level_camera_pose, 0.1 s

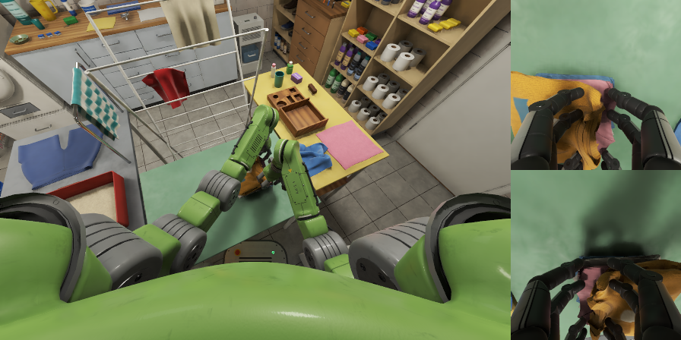R 61 703 314, -16 99 3, -90 -13 -42, 34, tips 18 -25 147, 18 25 147, -18 27 146, -18 -25 147. L 8 700 438, -11 99 -5, 90 12 41, 34, tips 19 25 147, 18 -25 147, -18 -28 146, -18 25 147. Base. Head 0 62. Camera 1599, 0 88 47, 100 0 0
R515676328484599503410487458034t500500500i500500500m500500500r500500500 L502675359489599495590512541034t500500500i500500500m500500500r500500500 B500500500 E500500

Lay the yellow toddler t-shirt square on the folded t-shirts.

R516677328486599503410489458039t500497500i500503500m500504501r500493500 L502676359490599496590511541040t500502500i500497500m500496501r500503500
